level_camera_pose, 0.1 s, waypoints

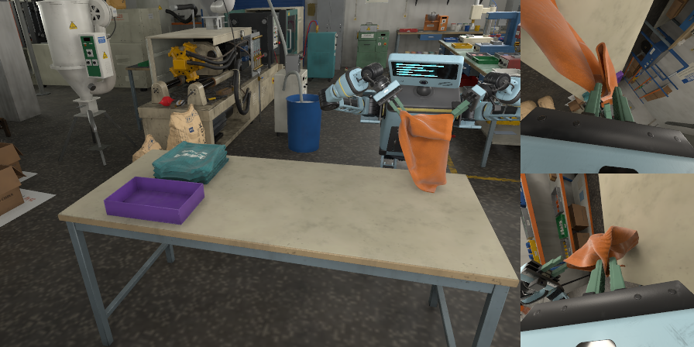R 575 440 1496, 54 71 -46, -76 64 10, 10. L 769 442 1448, -80 57 -20, -31 -67 -67, 21. Base. Camera 788, -1 43 90, 100 3 0
R644610624554571454424564510010 L692610612420557480469433433021 B500500500

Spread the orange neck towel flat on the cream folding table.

R644610624553571454424564510007 L693610612420557480468432434044
